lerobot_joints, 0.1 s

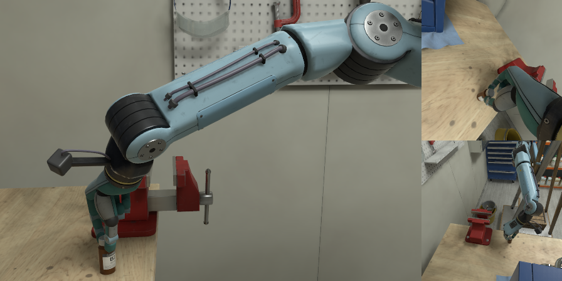R joints -84 72 30 45 -71 64 94, 242 778 59, 0 0 -100, 87 50 0, 7, tips 15 30 124, 16 62 125, 6 44 72, -10 40 64, -21 39 58. Torso joints 722. Camera -416 665 377, 97 -9 -23, -10 -100 0
{"j1.pos": -83.6, "j2.pos": 72.4, "j3.pos": 29.8, "j4.pos": 45.4, "j5.pos": -71.4, "j6.pos": 64.3, "j7.pos": 93.5, "grip.pos": 7, "thumb_x.pos": 14.8, "thumb_y.pos": 30.4, "thumb_z.pos": 124.0, "index_x.pos": 15.8, "index_y.pos": 61.6, "index_z.pos": 125.2, "middle_x.pos": 6.1, "middle_y.pos": 43.5, "middle_z.pos": 72.4, "ring_x.pos": -10.0, "ring_y.pos": 40.1, "ring_z.pos": 64.0, "little_x.pos": -21.2, "little_y.pos": 39.0, "little_z.pos": 57.9, "t1.pos": 721.7}

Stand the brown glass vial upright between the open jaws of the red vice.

{"j1.pos": -83.1, "j2.pos": 69.7, "j3.pos": 30.3, "j4.pos": 46.2, "j5.pos": -70.3, "j6.pos": 65.6, "j7.pos": 91.9, "grip.pos": 0, "thumb_x.pos": 17.2, "thumb_y.pos": 47.0, "thumb_z.pos": 118.5, "index_x.pos": 18.5, "index_y.pos": 45.7, "index_z.pos": 119.5, "middle_x.pos": 6.1, "middle_y.pos": 43.5, "middle_z.pos": 69.4, "ring_x.pos": -10.0, "ring_y.pos": 40.1, "ring_z.pos": 61.0, "little_x.pos": -20.0, "little_y.pos": 38.9, "little_z.pos": 56.0, "t1.pos": 721.8}
